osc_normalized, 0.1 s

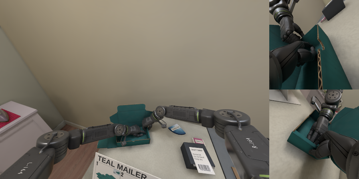R 513 -134 844, 0 -4 -100, 8 100 -4, 0, tips 13 29 104, 14 45 102, 5 38 51, -8 36 47, -19 35 43. L 500 -75 799, 8 -28 -96, -24 93 -29, 0, tips 28 -66 79, 24 -89 103, 5 -34 54, -8 -32 49, -19 -32 46. Base. Camera 143 -10 1450, 83 -8 -56, -10 -100 0

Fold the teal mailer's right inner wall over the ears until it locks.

[-0.002, 0.001, 0.001, -0.007, -0.002, 0.001, 0.99, 0.000, 0.000, 0.000, 0.000, 0.000, 0.000, 0.000, 0.000, 0.000, 0.000, 0.000, 0.000, 0.000, 0.000, 0.000, -0.001, 0.002, 0.000, 0.000, 0.000, 0.000, 1.00, 0.000, 0.000, 0.000, 0.000, 0.000, 0.000, 0.000, 0.000, 0.000, 0.000, 0.000, 0.000, 0.000, 0.000, 0.000, 0.000, 0.000, 0.000]
